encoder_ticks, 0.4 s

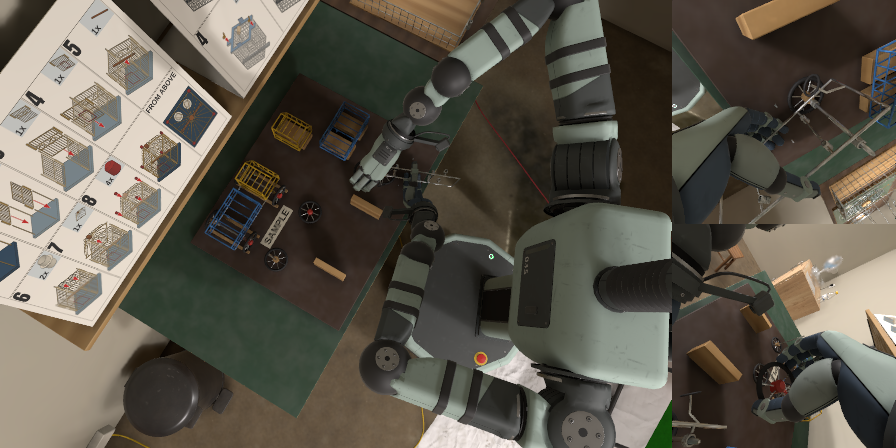R joints 142 66 34 129 27 -5 -97, 439 -194 172, 24 3 -97, 41 90 13, 50, tips 13 5 104, 18 66 105, 3 69 105, -11 66 103. L joints 84 -2 67 104 17 26 95, 340 -249 77, 15 -99 -3, -1 -3 100, 62, tips 13 1 105, 18 -78 106, 3 -69 106, -10 -73 103. Torso joints 739. Base. Camera 464 90 1099, 3 -18 -98, -99 -16 0
3668,2798,2432,3516,2359,1987,943,50,13,5,104,18,66,105,3,69,105,-11,66,103,3001,2030,2808,3233,2237,2345,3124,62,13,1,105,18,-78,106,3,-69,106,-10,-73,103,739,0,0,2048

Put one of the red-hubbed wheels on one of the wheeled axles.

3726,2828,2385,3454,2476,1777,916,35,12,14,104,18,62,105,3,67,105,-11,64,102,3001,2031,2808,3234,2237,2345,3124,46,12,-14,106,18,-70,107,4,-64,105,-10,-71,103,739,0,0,2048
